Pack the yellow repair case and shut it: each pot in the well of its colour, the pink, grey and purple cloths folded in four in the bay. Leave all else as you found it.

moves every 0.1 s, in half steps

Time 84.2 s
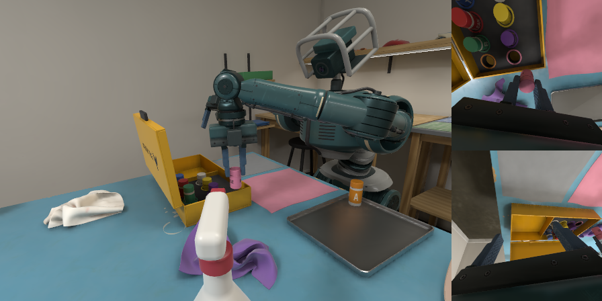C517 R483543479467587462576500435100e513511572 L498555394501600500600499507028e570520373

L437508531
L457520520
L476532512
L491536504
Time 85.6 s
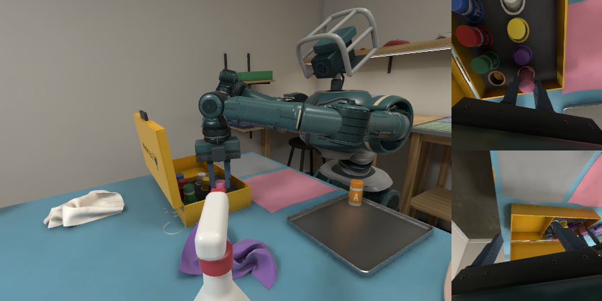C517 R483543479467587462576500435100e513511572 L490566398500600500600500507028e562524380

L500512500
L500510500
L500512500
L500516500
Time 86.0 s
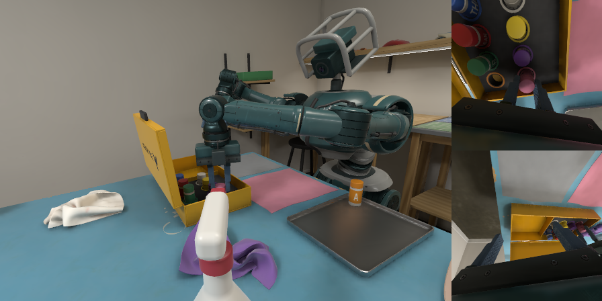C517 R483543479467587462576500435100e513511572 L490568397500600500600500507028e562526379

L500518500
L500514500
L500510500
hold
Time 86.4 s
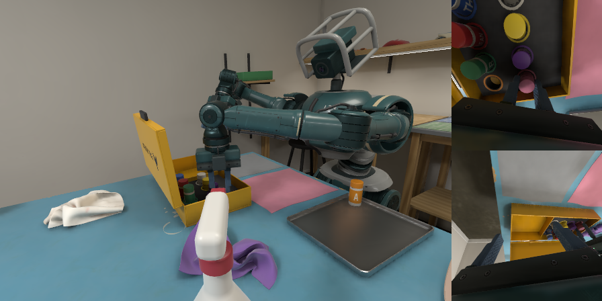C517 R483543479467587462576500435100e513511572 L490572398500600500600500508028e562527379

hold
hold
L500500500500502500510
L500500500500502500508
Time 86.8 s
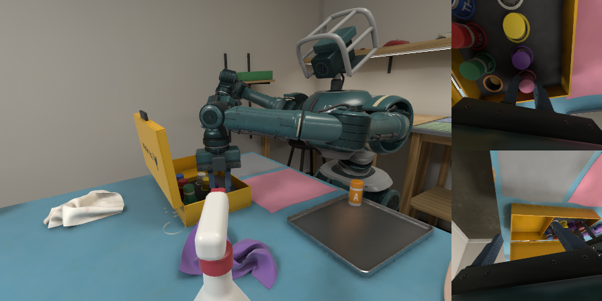C517 R483543479467587462576500435100e513511572 L490572397500600500600500507032e562527379

L500500500500500500500
hold
hold
hold
L500488500
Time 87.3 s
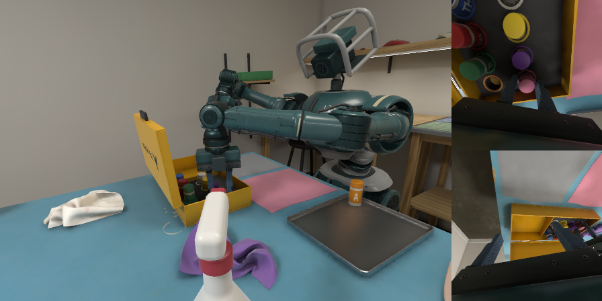C517 R483543479467587462576500435100e513511572 L490572397500600500600500507036e562527379

L500476500
L500460500
L502450500
L512444499500498500500
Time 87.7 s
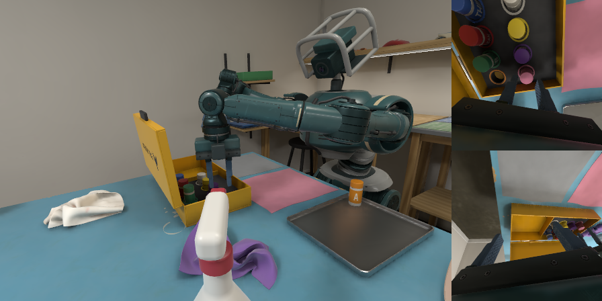C517 R483543479467587462576500435100e513511572 L490563397500600500600500507036e562524380

L527444500498494499500e519466492
L553464498498486499500e536472469
L575484495495482497510e554488450
L586496492495480497500e563488446
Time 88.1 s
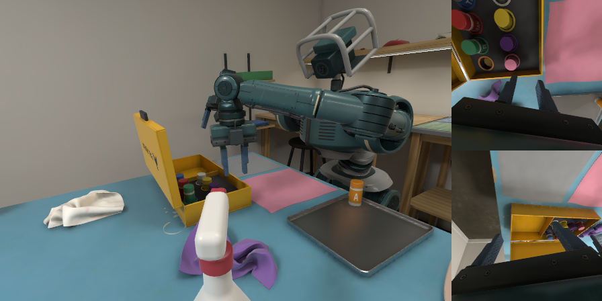C517 R483543479468587462576500435100e513511572 L503556396501600497598499517043e570518374

L589498495495478497500e571482451
L594500497495478497500e570482457
L591500495495478497500e565492462
L591500495495478497500
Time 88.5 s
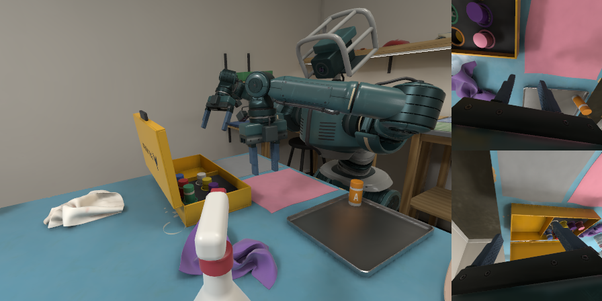C517 R483543479468587462576500435100e513511572 L523556395503600494594499533046e584515364

L594500497497478495500
L593500495495478495500e570486475
L591500495495478497500e574482481
L592498497495478497500
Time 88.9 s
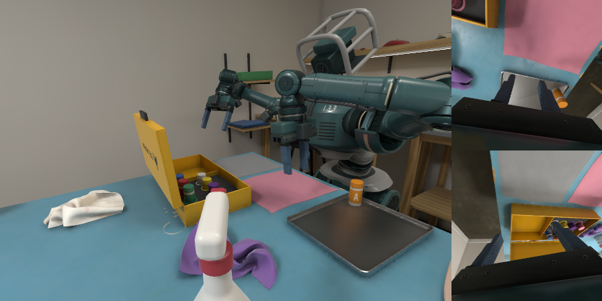C517 R483543479468587462576500435100e513511572 L540556394506599491589499546046e599513358

L594500497497476495500
L593500495495478495500
L593500495495478497500
L594498497495478497500
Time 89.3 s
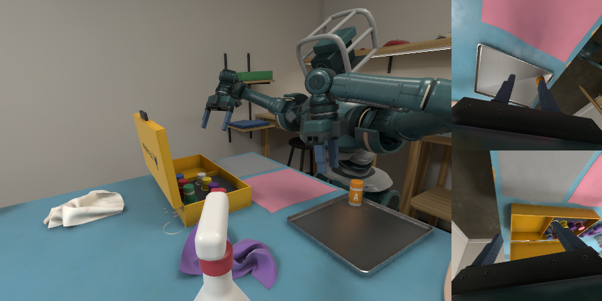C517 R483543479468587462576500435100e513511572 L560556392509599488580499560046e614516354

L589500495495478495500
L577510496497480497500
L559520496497484497500e549516499
L536532498
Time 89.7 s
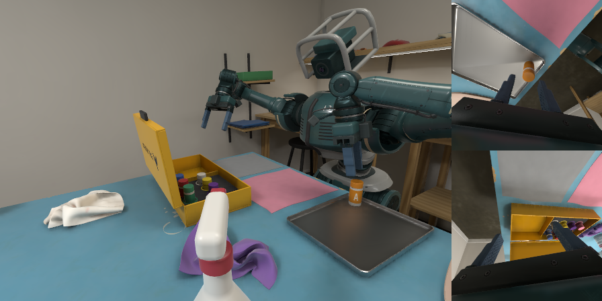C517 R483543479467587462576500435100e513511572 L578559391513598487570500572046e627521353

L515540501
L504540499
L502534500
L500524500
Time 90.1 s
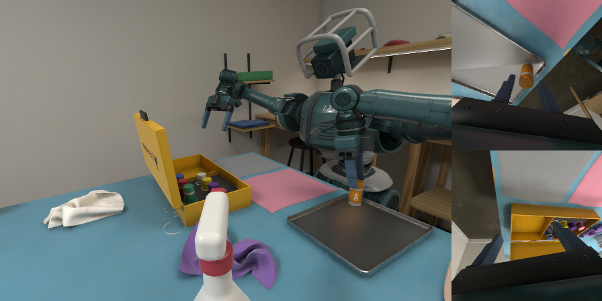C517 R483543479467587462576500435100e513511572 L579567391514598487570500572046e630524352

L500514500
L500506500
hold
hold
L500500500500500500494
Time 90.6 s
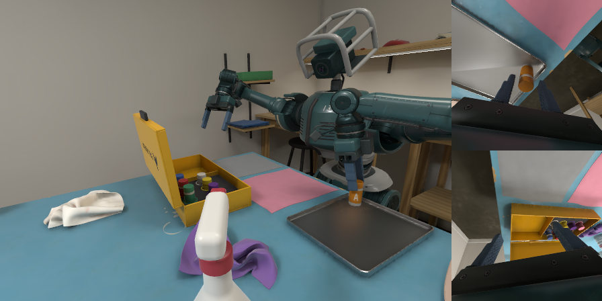C517 R483543479467587462576500435100e513511572 L579568391514598487570500572046e630525352

hold
L500500500500500500494
hold
L500500500500500500494
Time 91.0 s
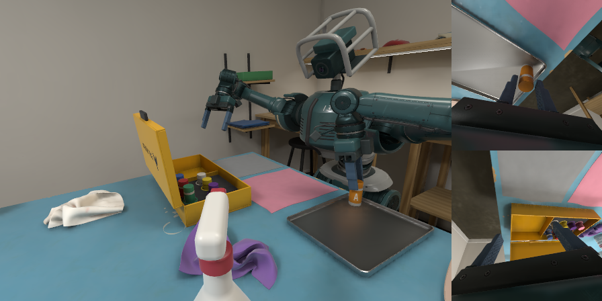C517 R483543479467587462576500435100e513511572 L579568391514598487570500572036e630525352

hold
L500500500500500500494
hold
hold
hold
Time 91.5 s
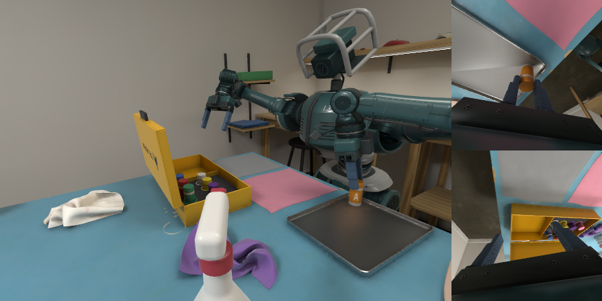C517 R483543479467587462576500435100e513511572 L579568391514598487570500572028e630525352

L500488500500500500494
L500474500
L500458500
L498448500
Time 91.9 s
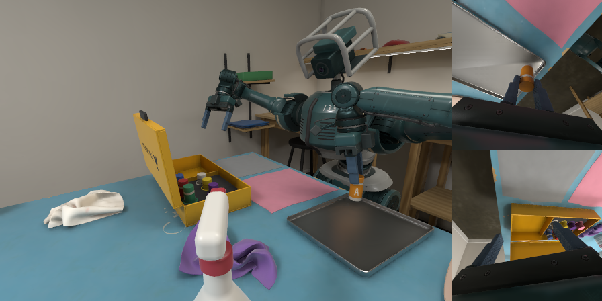C517 R483543479467587462576500435100e513511572 L579563391514598487570500572028e629523353

L494438499
L485436499500504500500
L467456498500516500500
L448478498500530500500e461464509
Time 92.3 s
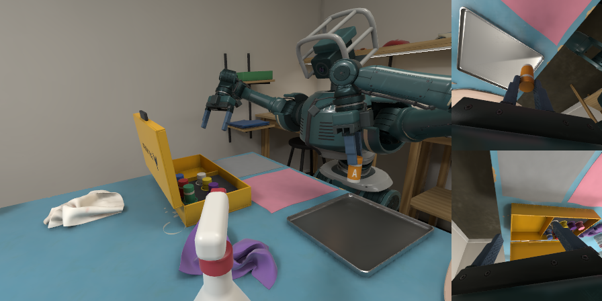C517 R483543479467587462576500435100e513511572 L575551391513598486573500568028e625518353

L436494497500536500500e462458513
L432498498500536502500e462458515
L431500496499536502500e458470512
L431500496499536502500e453482511
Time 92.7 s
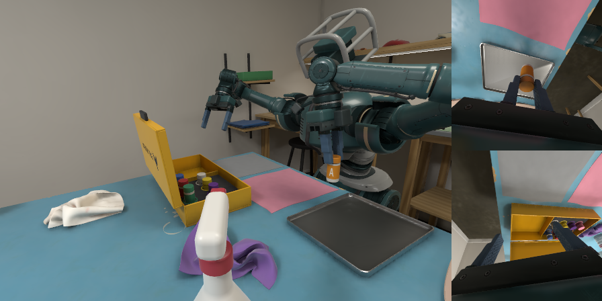C517 R483543479467587462576500435100e513511572 L561550391509598483589500546028e616510356

L431502496500536500500e453490509
L432502498500536500500
L430502498500536502500
L432502498500536502500
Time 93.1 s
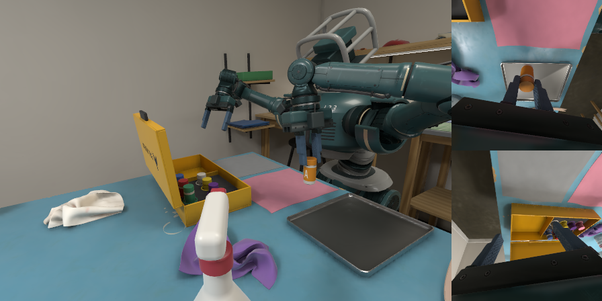C517 R483543479467587462576500435100e513511572 L546550390504598482598500521028e605508359

L431500496500536500500
L431500496500536500500
L432500498500536502500
L432502498499536502500e459496518
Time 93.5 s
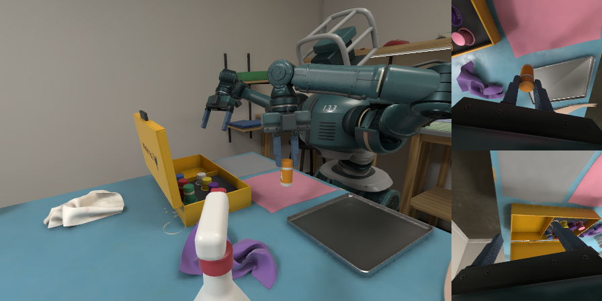C517 R483543479467587462576500435100e513511572 L531550390499598482600499494028e595508362

L432502498499536502500
L432502498500536500500
L432500498500536500500
L432500498500536500500
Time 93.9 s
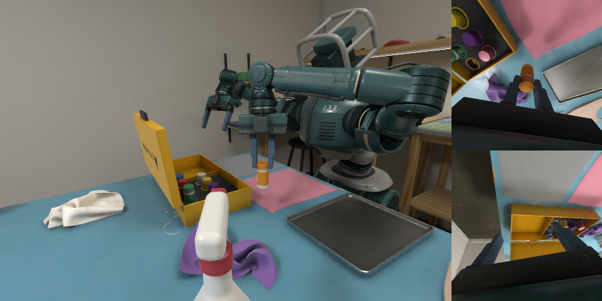C517 R483543479467587462576500435100e513511572 L516551390495598482595499467028e586508366

L432500498500536502500
L432502498500536502500
L432502498499536502500
L430502500498536500500
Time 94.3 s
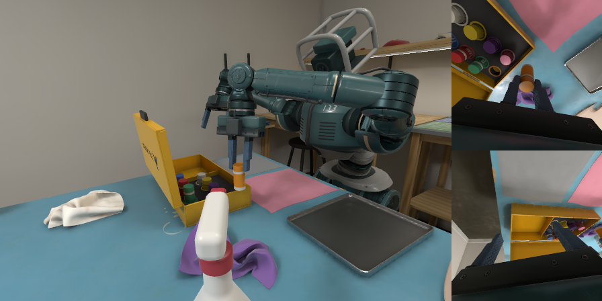C517 R483543479467587462576500435100e513511572 L501551389489598485582500443028e576510372

L430500500500536500500
L432500498500536500500
L434500497500536502500
L434502499500536502500
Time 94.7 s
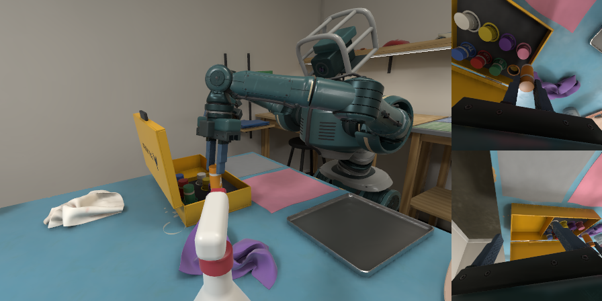C517 R483543479467587462576500435100e513511572 L486551389486598488564500423028e566512380

L438504500500534500500
L447508500498530500500
L463518500499520502500
L479532499
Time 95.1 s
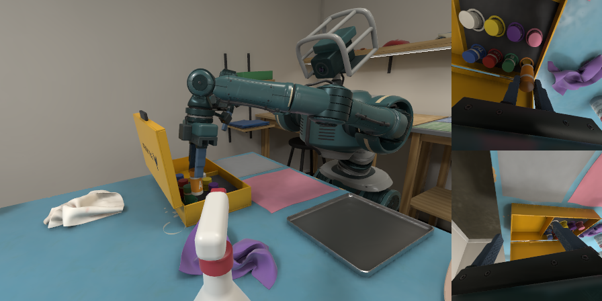C517 R483543480467587462576500435100e513511572 L475553390484598491547500411028e557516391

L491536498500502500500
L498534499
L500526500
L502516500
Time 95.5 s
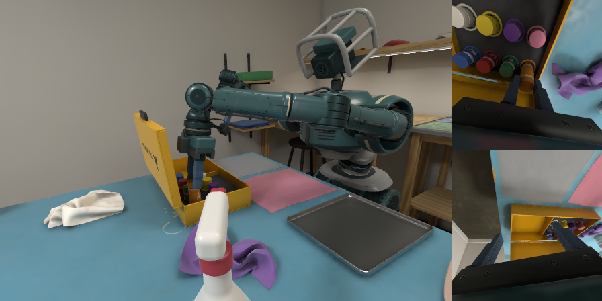C517 R483543479467587462576500435100e513511572 L473559389483598491546500411028e557519390

L500508500
L500502500
hold
hold
L500502500
